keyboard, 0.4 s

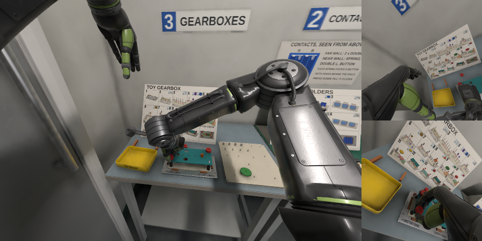R -41 386 385, 3 100 0, 23 -1 97, 16, tips 17 31 124, 24 63 125, 6 62 125, -10 40 60, -21 39 54. L -138 59 390, 0 100 -1, 10 -1 -100, 96, tips 15 12 123, 21 -106 124, 4 -106 125, -13 -107 122, -28 -104 102. Base. Camera 446, 0 50 87, 100 0 0

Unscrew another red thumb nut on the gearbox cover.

R> f2 s1 k1 q44 x15 ring 0 1 -3 little 0 1 -1 L> d1
